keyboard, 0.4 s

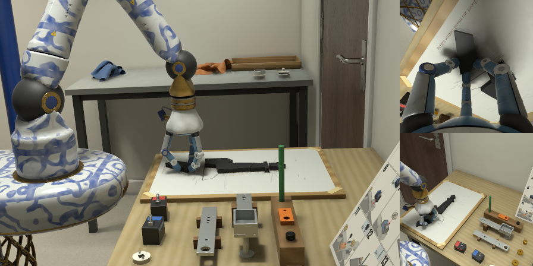R -56 438 1205, -1 100 0, 98 1 20, 25, tips 0 -23 146, 17 13 146, -14 8 144. Base. Camera 454, -1 28 96, 100 5 0

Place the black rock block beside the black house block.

> d5 r26 s6 e5 x15
